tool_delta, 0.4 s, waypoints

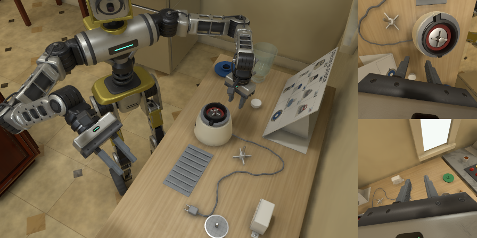R -139 603 359, 67 51 -55, -63 0 -77, 34. L 219 856 794, -1 100 0, -68 -1 73, 41. Base. Camera 1047, -1 77 64, 100 1 0

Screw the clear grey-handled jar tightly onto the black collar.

R500500500 L436462492501501433511 B500500500
